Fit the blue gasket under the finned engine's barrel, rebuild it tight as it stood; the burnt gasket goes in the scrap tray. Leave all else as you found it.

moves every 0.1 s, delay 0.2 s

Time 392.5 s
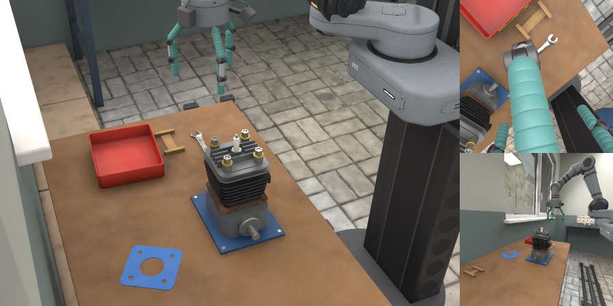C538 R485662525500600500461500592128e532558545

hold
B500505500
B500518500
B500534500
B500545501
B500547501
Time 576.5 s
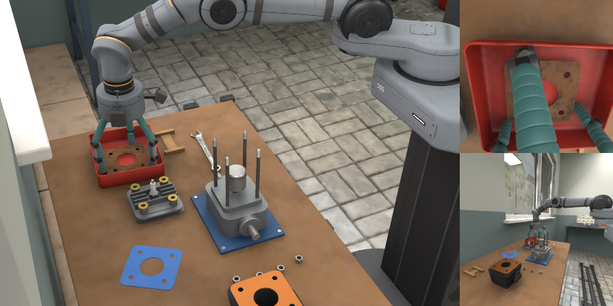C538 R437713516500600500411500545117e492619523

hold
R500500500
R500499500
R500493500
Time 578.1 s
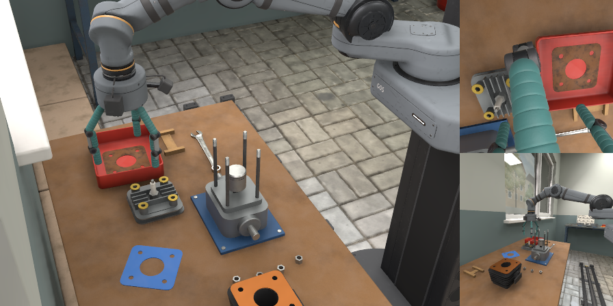C538 R446692487500600500420500560125e499601506

R514501447500507500500
R514501448499508500500
R514500447499508500500
R514500447500507500500
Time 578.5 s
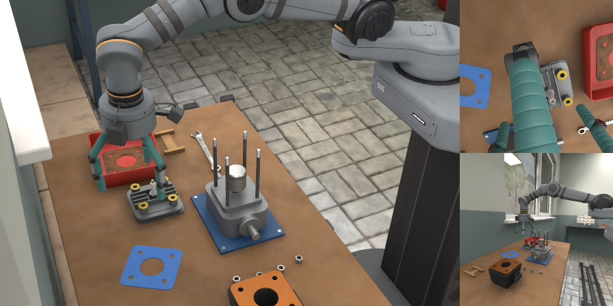C538 R452692466500600501427500568125e502603491

R514503448500507500500
R513515455500507500500
R510527464500507500500
R505530478499505500500
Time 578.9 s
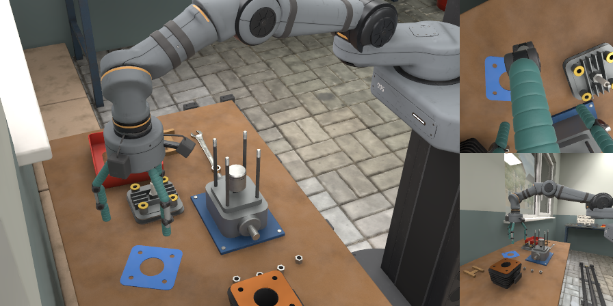C538 R458694443500600500435500576125e505609475

R501525490499502501500
R499513498
hold
R500500500
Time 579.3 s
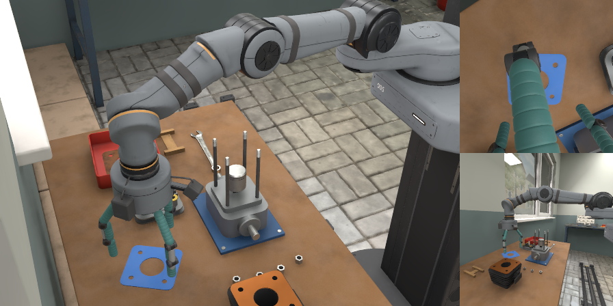C538 R461705435501600501440500580125e506616470

hold
R500502500
R500509499
R501517498
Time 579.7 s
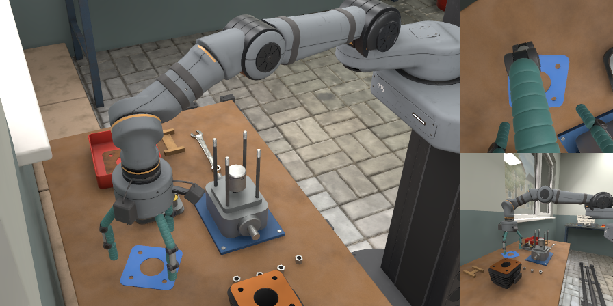C538 R461705435500600500440500580125e506616470

R501518498
R501516499
R500513499
R500511499
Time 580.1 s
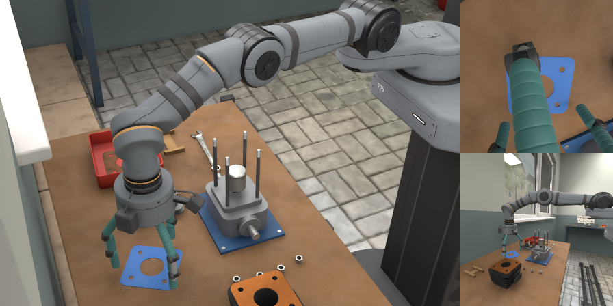C538 R461712434500600500440500580125e505621469

R499506499
hold
R500503500500499500490
R500503500500499500490
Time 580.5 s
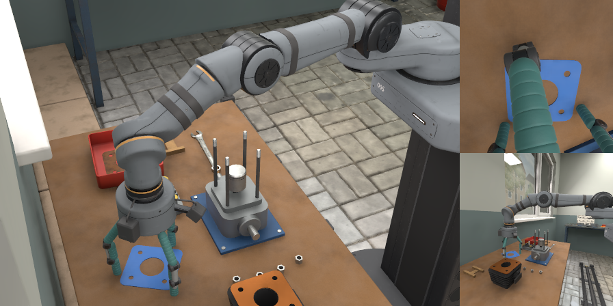C538 R461715434500600500440500580125e505623469

R500503500500500500477
R500504500500500500500
hold
hold
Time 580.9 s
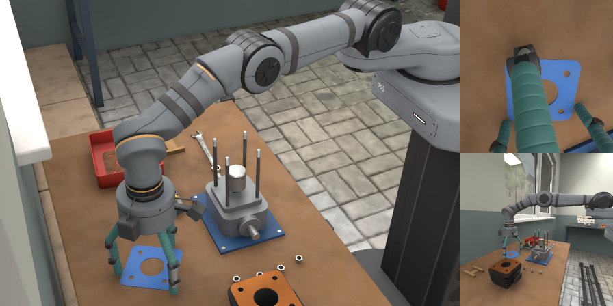C538 R461714434500600500440500580118e505622469

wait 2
R500504500
hold
R500502500
R500501500
R500499500
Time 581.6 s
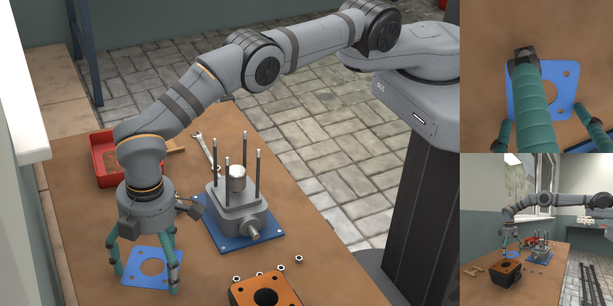C538 R461714434500600500440500580117e505622469

R500497500
R500493500
R500489501
R501482502500499500500e501491505
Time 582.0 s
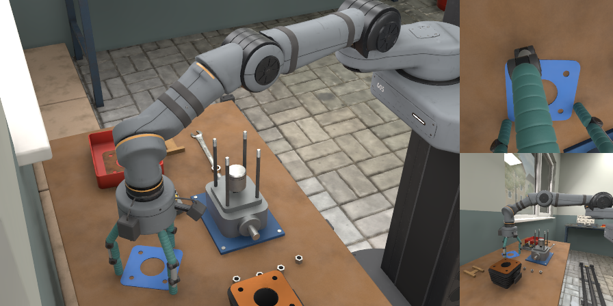C538 R461714434500600500439500580117e506621469

R503476503500498500500e502484506
R507468506500496500500
R511462509500494499500
R514459512500492499500
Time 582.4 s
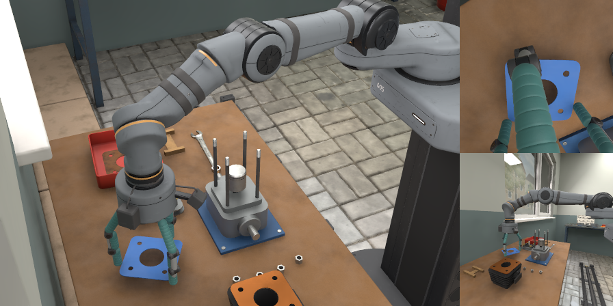C538 R462705435499600499438500578117e507612473

R515459513500492499500
R515460513501492499500
R515460513501492499500
R515460513501492499500
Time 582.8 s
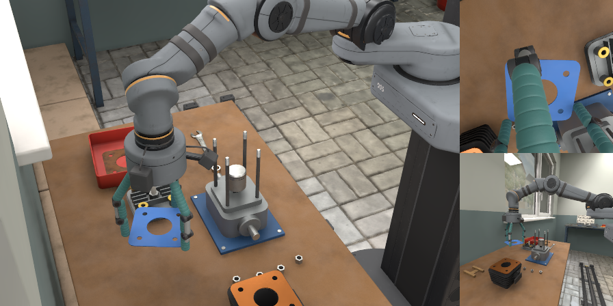C538 R468687440499600498429500570117e512596480

R516460514501491499500
R519463516501491499500
R523469519501491499500
R528481525501491499500
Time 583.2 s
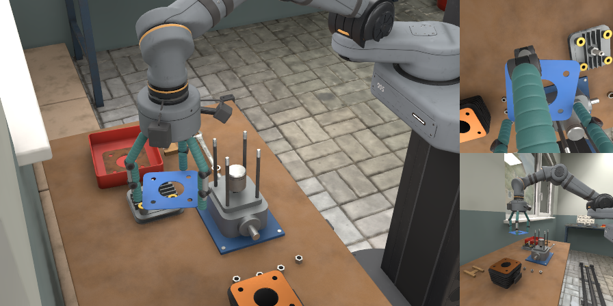C538 R474670446499600499420500560117e520582487

R532492529501491498500e522481530
R534498530501492498500
R534499530500492499500
R533500527500492499500
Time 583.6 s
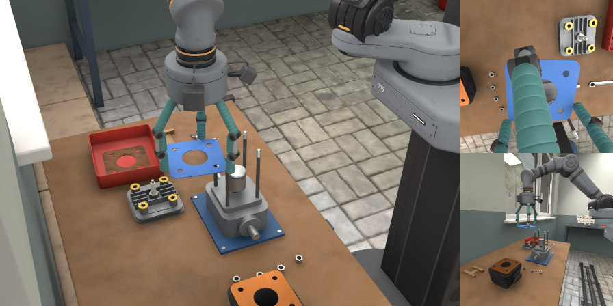C538 R487662457499600499413499549117e530573500

R530501525501493499500
R520505518501495499500
R511508510
R504506504500499499500
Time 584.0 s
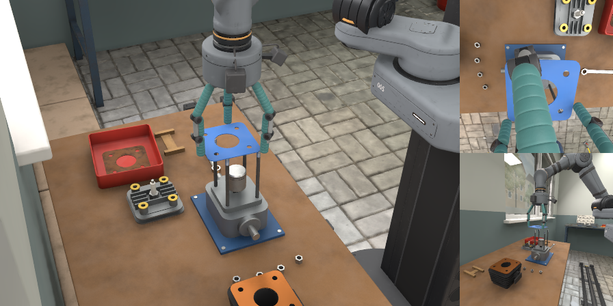C538 R500663469498600499408499539117e539566510

R501502501
hold
hold
R500501500
